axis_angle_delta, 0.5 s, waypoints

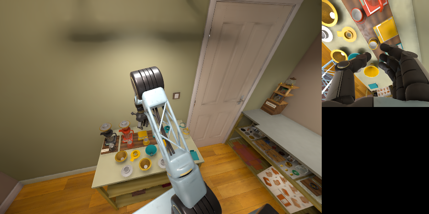R 761 -25 246, 1 0 -100, 69 -72 0, 22, tips 0 -24 176, 30 21 178, 0 22 178, -30 21 178. Base. Camera 18 163 1000, 73 -38 -58, -46 -89 0

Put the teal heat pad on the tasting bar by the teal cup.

position: -12.1 -14.4 -6.3; rotation: 0.02 0.03 1.00 8.3; gripper: 1.6; thumb: 0.0 0.2 0.1; index: 0.0 -0.2 0.1; middle: 0.0 -0.2 0.1; ring: 0.0 -0.1 0.1
base: 0.0 0.0 0.0
